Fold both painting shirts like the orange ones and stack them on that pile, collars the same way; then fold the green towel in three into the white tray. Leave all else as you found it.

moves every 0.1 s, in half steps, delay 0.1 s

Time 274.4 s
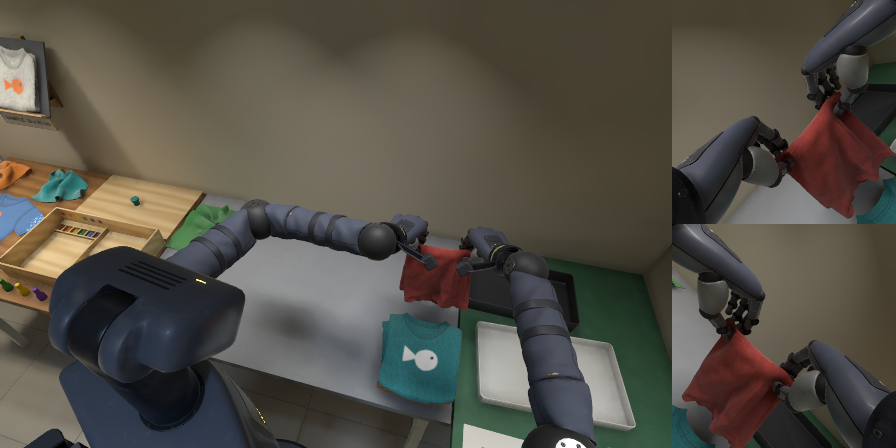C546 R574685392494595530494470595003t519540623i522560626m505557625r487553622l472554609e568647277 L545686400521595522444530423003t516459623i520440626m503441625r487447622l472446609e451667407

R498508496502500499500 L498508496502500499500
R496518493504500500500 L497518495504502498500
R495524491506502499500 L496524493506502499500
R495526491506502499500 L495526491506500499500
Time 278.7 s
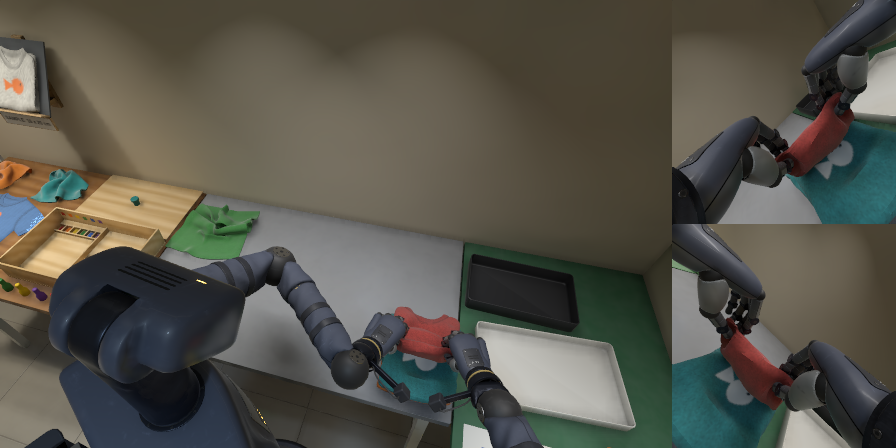C546 R561721349497591541494459591003t519540623i522559627m503557625r488551622l472552609e568657234 L532721357524591533444541428003t516459623i520440626m503441625r487447622l472446609e461691390

R491532475504500500500 L492532477504500500500t502480491
R493530479504500500500 L493530479504500500500
R495528482504500498500 L494526480
R493526483 L493526483502500499500
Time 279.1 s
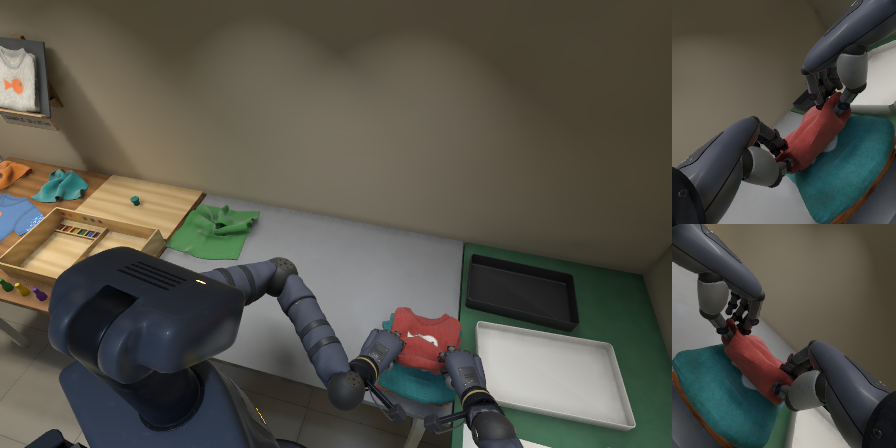C546 R560728343498590544493456590003t519540623i522560627m503557625r488551622l472552609e566662229 L531728352525590536445543429003t516459623i520440626m503441625r487447622l472446609e462695385

R494524485504500498500 L494524485504500498500
R495522487 L495522487504500498500e505506488
R496520488503500501500 L497520490
R498516492 L498516492502500499500
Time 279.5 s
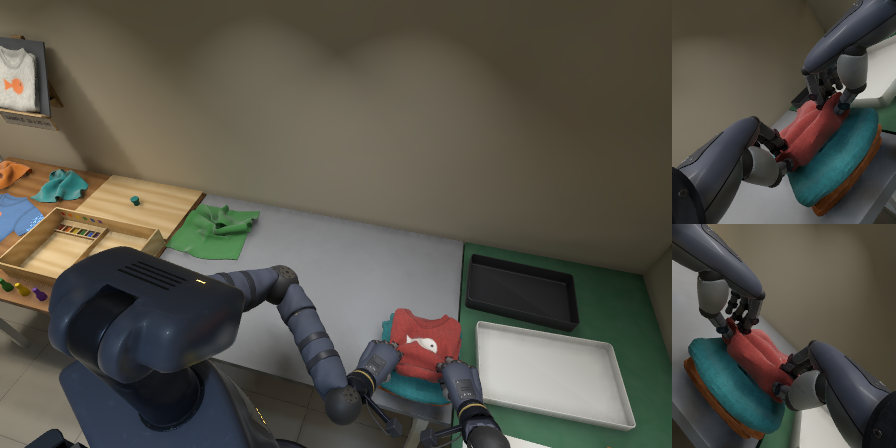C546 R559734340499589545493455589003t519540623i522560627m503557625r488551622l472552609e564667226 L529734349526589538445545430003t516459623i520440626m503441625r487447622l472446609e462698382

R498508496502500499500 L497510495
R499504498
hold
hold
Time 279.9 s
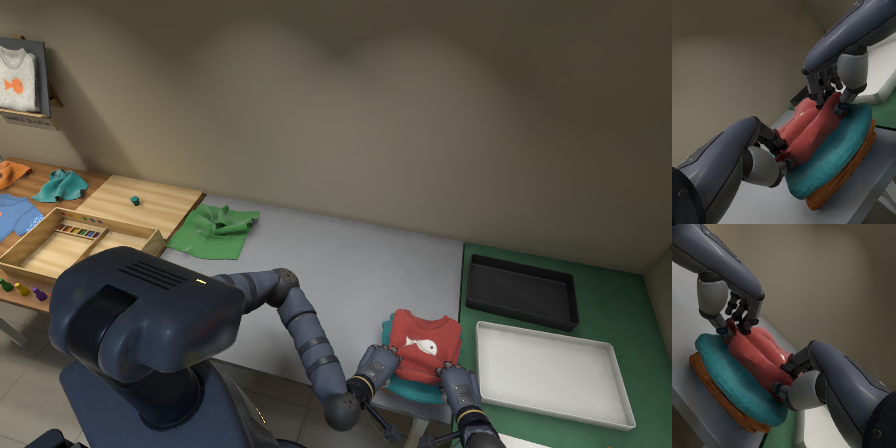C546 R558736339499588547493453588003t519540623i522560627m503557625r488551622l472552609e564667226 L529736348526589538445546430003t516459623i520440626m503441625r487447622l472446609e463699381

hold
hold
R500500496 L495500496502508499500
R500502491502500499500 L492502493503514501500
R501502488 L492502493503516501500
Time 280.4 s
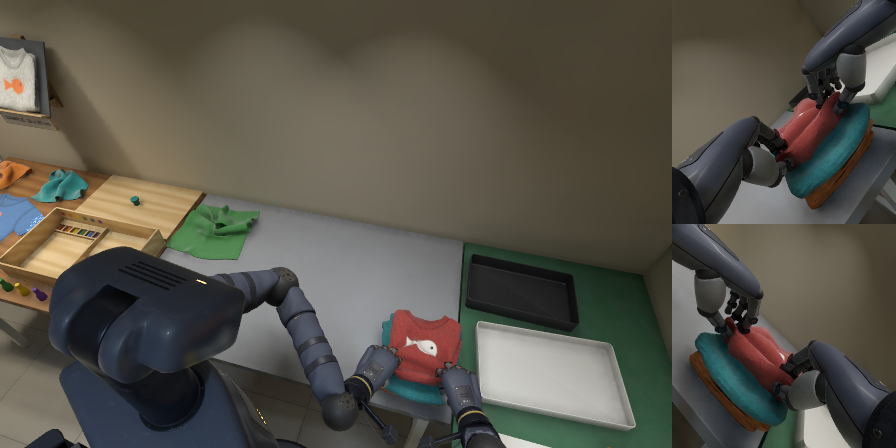C546 R559736338499588547493453588003t519540623i522560627m503557625r488551622l472552609e564667226 L529736347528588538443547433003t516459623i520440626m503441625r487447622l472446609e462699382

R501502488502500499500 L492502493502514499500
R501500493
L499500498500504500500
Lm501508497
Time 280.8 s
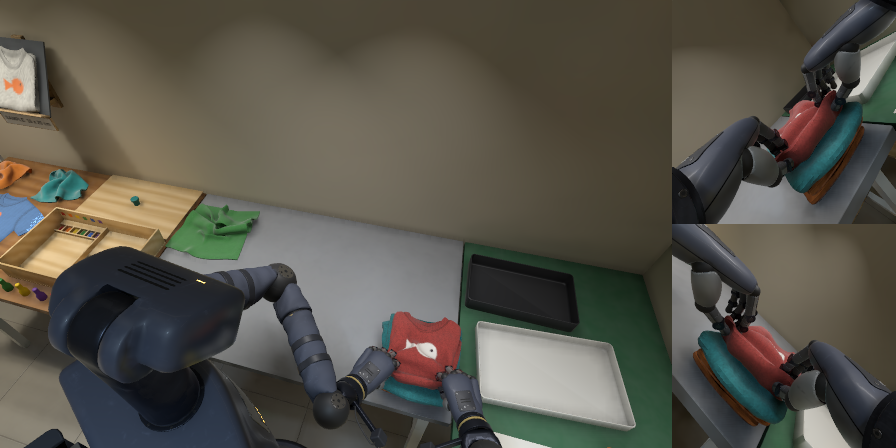C546 R558736337499588548492452588003t519540623i522560627m503557625r488551622l472552609e563666224 L528737346531588537437548438003t516459623i520439626m503441625r487447622l472446609e461698384

L498500501500500500500
Rt499521491r500499500
Rt498513495i499488495m501497498r500504500l500505500 Lt500489495i500510496m501503498r500496500l500496501
Rt497497500i499501498m501506500r500508500l499512501 Lt499505500i500499498m500495499r500491500l499489501
Rt496485501i499509499m501512500r500518500l500515500 Lt498516502i500492500m500490500r501486500l501488500
Rt496483501i499510499m500512500r500515500l501515500 Lt498518502i500491500m500490500r501491500l499488500
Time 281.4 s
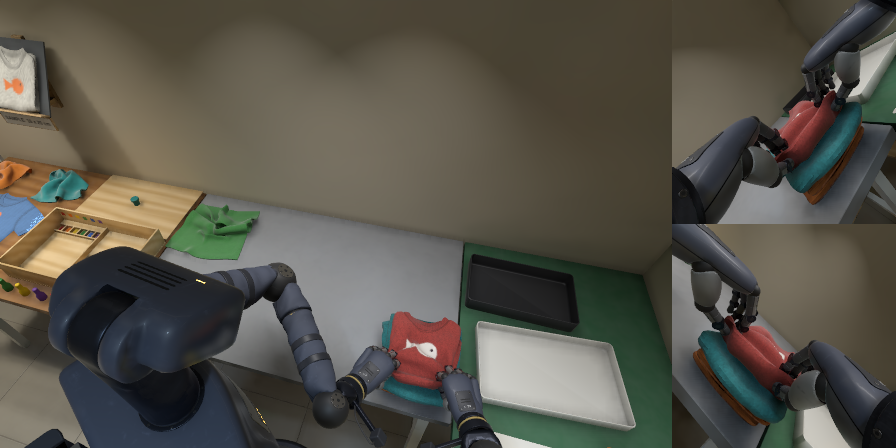C546 R559736337499588548493452588005t519540623i521561626m504559625r488555622l472557610e564666224 L528737346531588537437548439006t517460623i521439625m504440625r487443622l472441610e461698384

Rt497484501i500509500l501509499 Lt499516501i500492500m500493500r500491500l501492499
Rt499494500i500503500m500503500l501505499 Lt500506500i500497500l500495500
Rt500499500 Lt500501500
Rt500502500m500499500 Lt500498500i500501500r500499500l500499500
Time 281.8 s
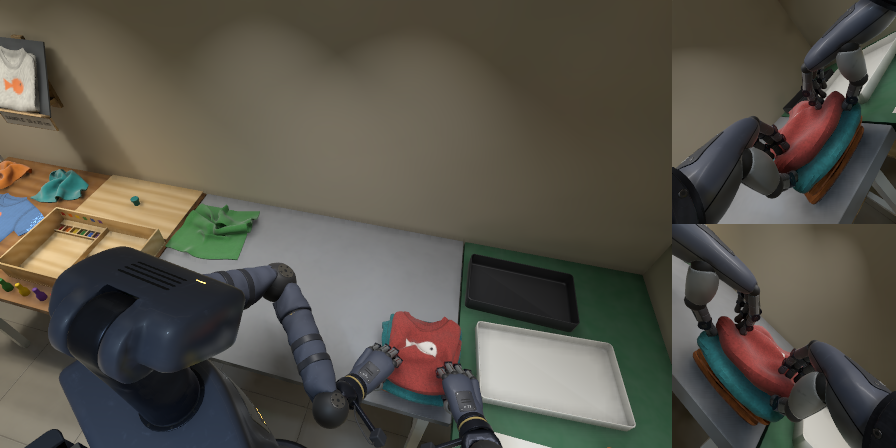C546 R559736337499588548493452588034t515522624i521571625m504571625r487570622l473571609e563666224 L528737346531588537437548439034t515478624i521429625m504430625r487430622l472429609e461698384

Lm500501500
Rt500501500
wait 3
Re503494505
Re506484508
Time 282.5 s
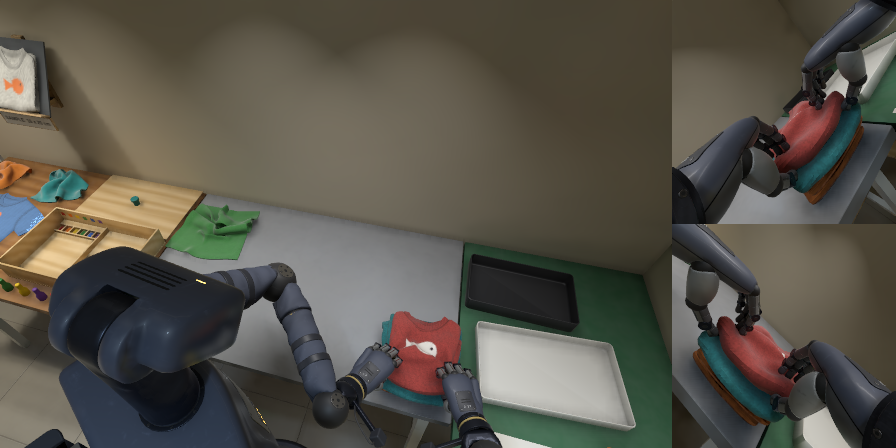C546 R559736336499588548493452588031t515523624i521570625m504570625r487570622l473572609e563666224 L528737346531588537437548439031t515476624i521430625m504430625r487429622l472428609e461698384

Re509478513
Re510476519
Re510474519
Re509474518
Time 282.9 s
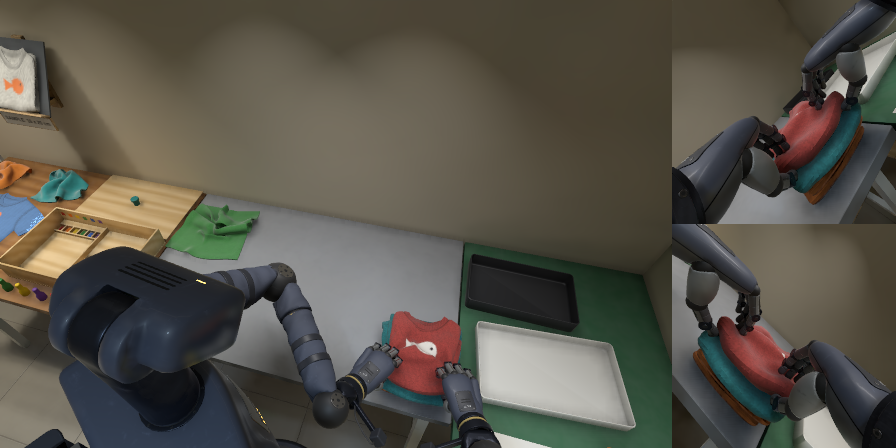C546 R559736337499588548493452587031t515523624i521570625m504570625r487570622l473572609e565662227 L528736346531588537437548439031t515476624i521430625m504430625r487429622l472428609e461698384

Re509474522
R498500501e511468526
R499500498e509472520 L498500496
R498500492496500502500e500488500 L498498492496504502500
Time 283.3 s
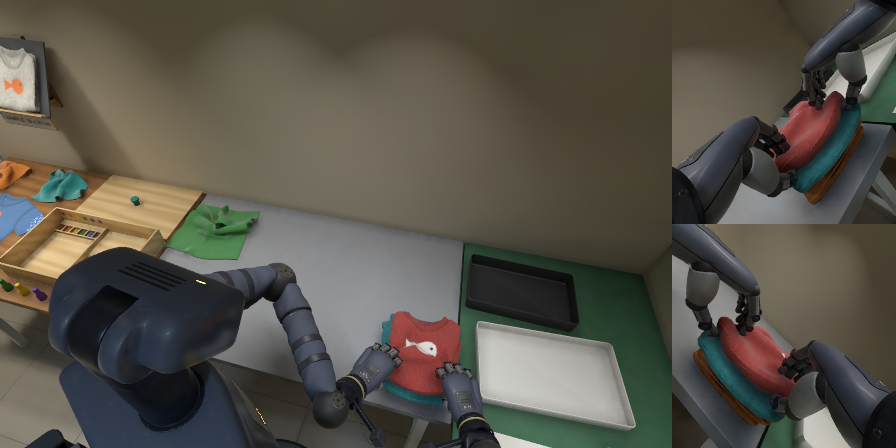C546 R559736337499588548493452588031t515523624i521570625m504570625r487570622l473572609e567655232 L528737346531588537437548439031t515476624i521430625m504430625r487429622l472428609e461698384

R495500487495500503500e495502487 L495498487494506501500
R495500482494500501500e493502479 L492500484494506501500
R497498481492500502500e492498477 L491498482493508504500
R499496485490500503500e492500481 L493496486491510505500
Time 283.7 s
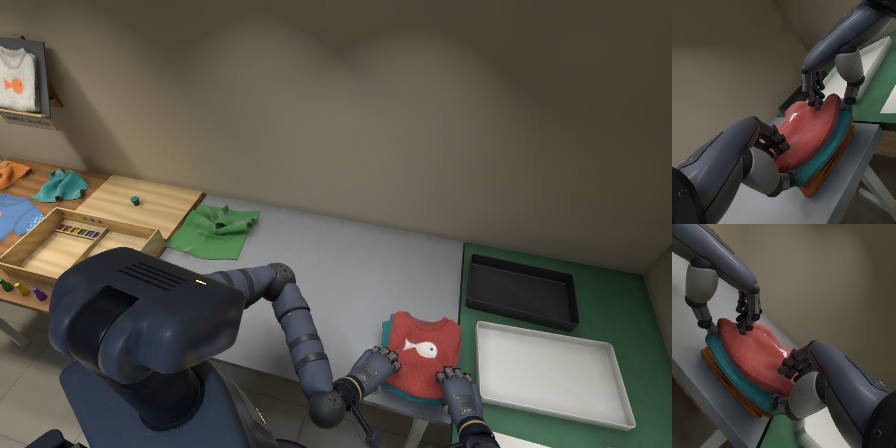C546 R558736333498590544493456589031t515523624i521570625m504570625r487570622l473572609e567654230 L526736342531590532434544439031t515476624i521430625m504430625r487429622l472428609e460698385

R500494487490500503500 L493496490491510505500
R500492491488500504500 L493494495490512507500
R503486496486500503500 L493488499491514509500
R502480499484500504500e504466512 L492478502492516511500e491474530
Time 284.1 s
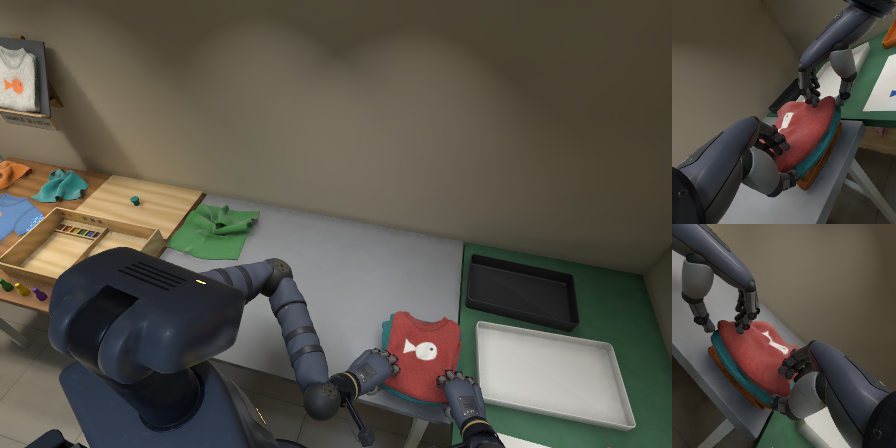C546 R558735330496593537494463593031t515523624i521570625m504570625r487570622l473572609e566653227 L525735340529593523427537443031t515476624i521430625m504430625r487429622l472428609e458697387

R507472501486502503500e500472504 L490470503491516514500e494468531
R509466500486502503500e491502478 L490464503491516514500
R505462497486500503500e490516472 L490462503493514513500
R504458495488500504500e491504480 L490460503494512510500
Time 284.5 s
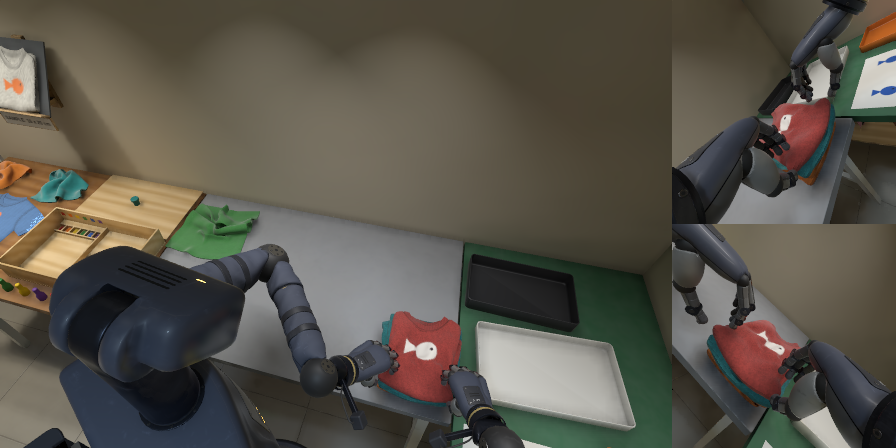C546 R559729330494596526496474596031t515523624i521570625m504570625r487570622l473572609e565649226 L523729340522597513417526450031t515476624i521430625m504430625r487429622l472428609e456692394

R508458498490500503500e494500489 L489460506496512509500
R507464501489500501500e497500495 L489464506496510509500
R505472502492500502500 L491472505495508507500
R503484501496500502500 L496484502
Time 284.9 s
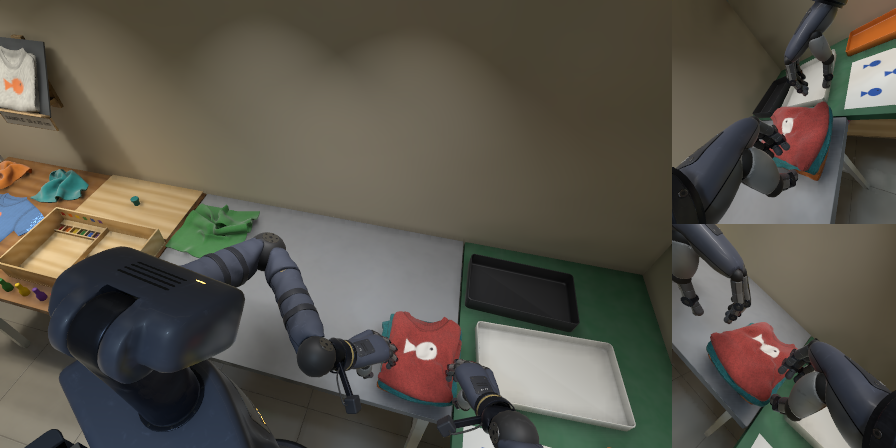C546 R561721329493598518497482598031t515523624i521570625m504570625r487570622l473572609e564650223 L520721341516598508412518456031t515476624i521430625m504430625r487429622l472428609e454686398

hold
hold
hold
B500500501
B501500507
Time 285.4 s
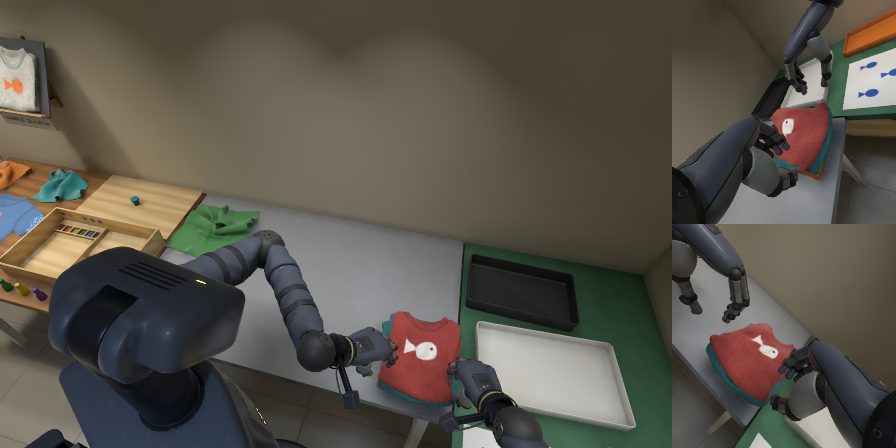C546 R561719329492598517497483598031t515523624i521570625m504570625r487570622l473572609e564649223 L520719341516598507411517457031t515476624i521430625m504430625r487429622l472428609e454685399

B503500516
B505500527
L500500504 B506500537
B508500547
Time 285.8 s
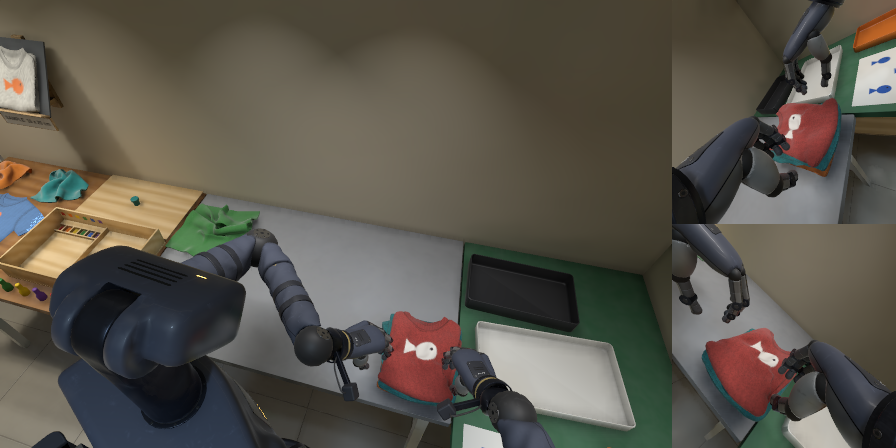C546 R559719337491598517491482598031t515523624i521570625m504570625r487570622l473572609e567649229 L517719347515598508414517452031t515476624i521430625m504430625r487429622l472428609e450685401

R497500504 B509500554
L498500501 B510501561
L498500501 B511501567
B512501572
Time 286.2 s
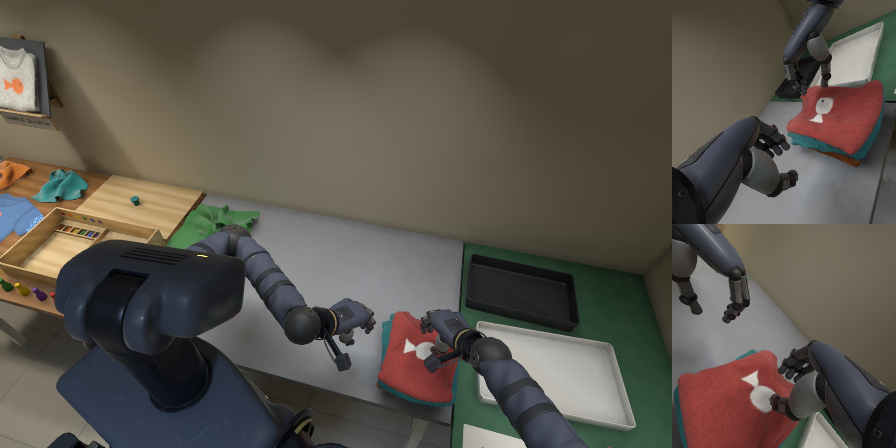C546 R551719361488598515474482595031t515523624i521570625m504570625r487570622l473572609e577649254 L508719363514598511424517438031t515476624i521430625m504430625r487429622l472428609e433685404

B513501575
L498500501 B514501578
B514501578
B513501578
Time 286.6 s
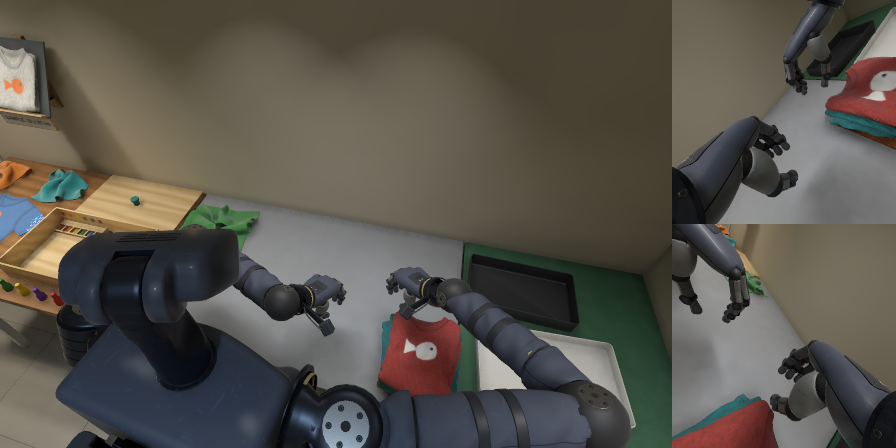C546 R533720390485598512453483586031t515523624i521570625m504570625r487570622l473572609e584649292 L491719382511598514440517422031t515476624i521430625m504430625r487429622l472428609e409685405

B513501576
B512501573
B511501568
B511501562
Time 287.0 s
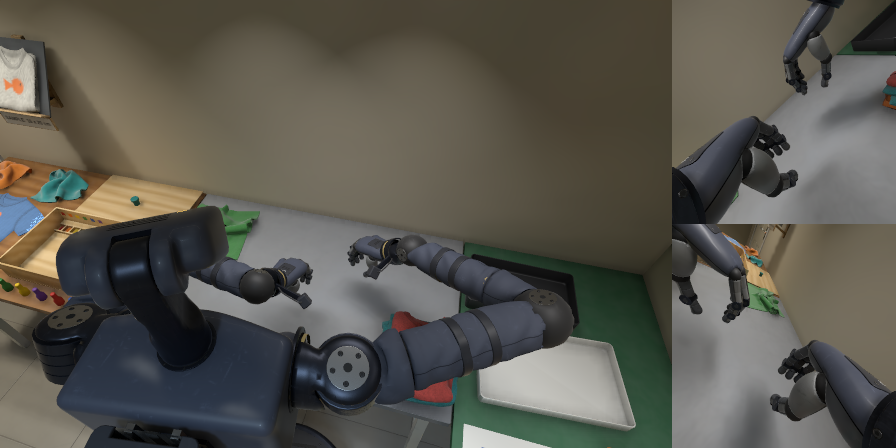C546 R510720414483598508434483573031t515523624i521570625m504570625r487570622l473572609e582649330 L471719397507599516460517410031t515476624i521430625m504430625r487429622l472428609e385685399

B510501555
B508501547
B506501539
B505500529
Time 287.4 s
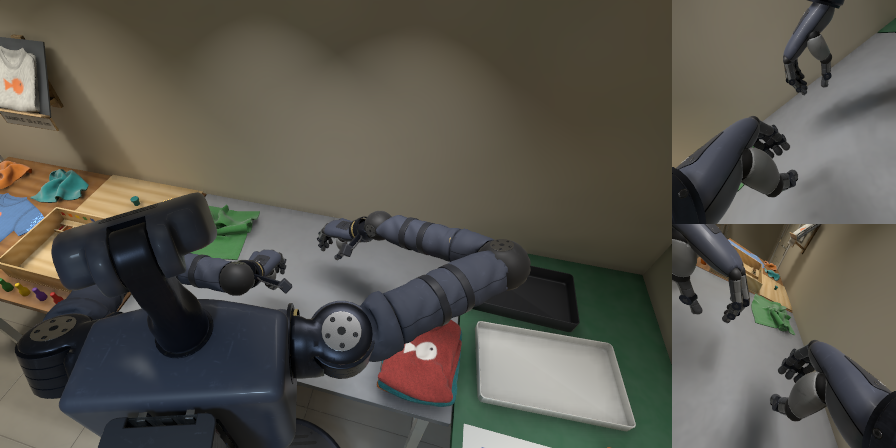C546 R490720427482598505423483561031t515523624i521570625m504570625r487570622l473572609e574649358 L455720404505599516475517405031t515476624i521430625m504430625r487429622l472428609e369685392

R503498496 L504498498 B504500519
B502500510
hold
R502500499
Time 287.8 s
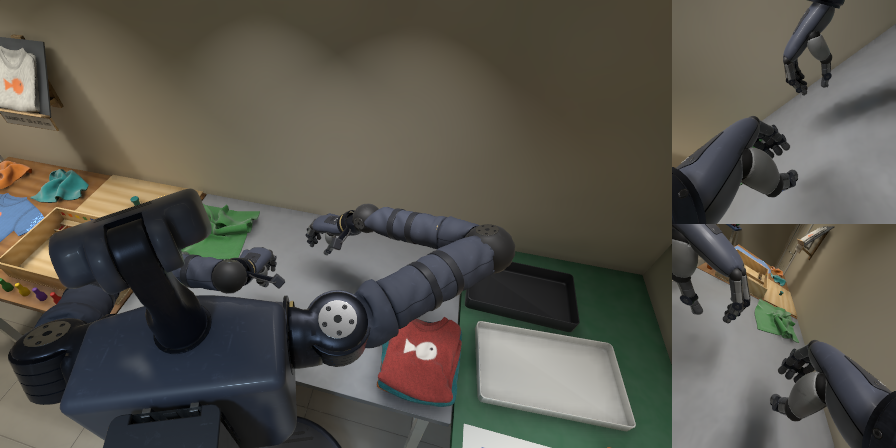C546 R484719431482598504420483557031t515523624i521570625m504570625r487570622l473572609e570649368 L450719406504599517480517404031t515476624i521430625m504430625r487429622l472428609e363685389

hold
hold
hold
R487500505500504500500m500501500r500501500l500501500 L478500514m500499500
R472500508499508498500t500499500 L454500529498502501500t500501500i500499500r500499500l500499500
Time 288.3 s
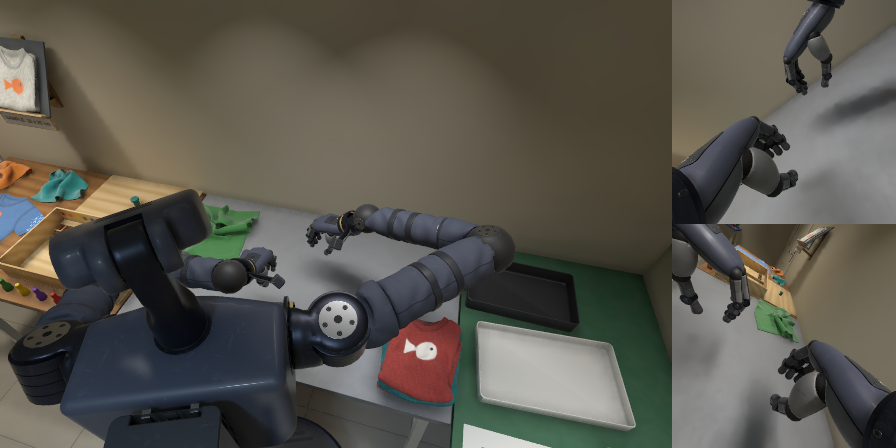C546 R484719430482598504420483557031t515523624i521570625m504570625r487570622l473572609e570649368 L450719405504598517480517404031t515476624i521430625m504430625r487429622l472428609e364685389

R460500510499512498500 L440500536498504501500
R456500512499514498500i500501500m500501500r500501500l500501500 L433502540m500499500l500499500
R456502512499514498500 L430500544497504499500e422474469
R456504512499514498500t500499500m500501500r500501500l500501500 L429500545t500501500i500499500m500499500r500499500l500499500e422470464
